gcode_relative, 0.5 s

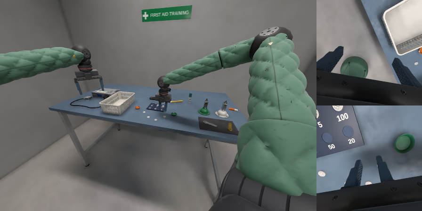R 688 -501 44, 0 0 -100, -82 -57 0, 32. L 893 -92 218, 0 0 -100, 0 -100 0, 110. Camera 137 -59 441, 72 -52 -46, -58 -81 0

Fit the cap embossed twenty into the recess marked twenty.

T1 G91 G1 X-32.2 Y10.7 Z-12.4
T2 G91 G1 X0.3 Y-0.7 Z-0.5
